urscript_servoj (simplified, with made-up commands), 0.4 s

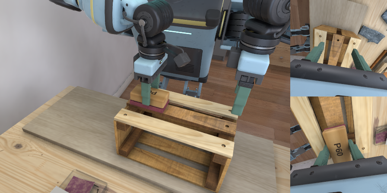R joints 147 6 -101 86 115 -84 -9, 483 36 202, -1 0 -100, 100 -7 -1, 51. L joints 144 48 -89 100 107 -103 -40, 504 254 259, 0 0 -100, 100 -7 0, 78. Torso joints 318. Base. Camera 945 181 538, -77 -27 -58, -34 94 2
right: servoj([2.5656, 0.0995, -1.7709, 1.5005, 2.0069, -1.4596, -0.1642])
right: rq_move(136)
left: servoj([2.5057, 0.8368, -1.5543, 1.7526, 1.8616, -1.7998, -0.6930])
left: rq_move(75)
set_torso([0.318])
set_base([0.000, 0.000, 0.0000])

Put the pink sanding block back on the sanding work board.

right: servoj([2.6389, 0.1616, -1.7373, 1.5679, 2.0631, -1.5023, -0.1500])
right: rq_move(159)
left: servoj([2.5077, 0.8356, -1.5535, 1.7532, 1.8628, -1.8011, -0.6909])
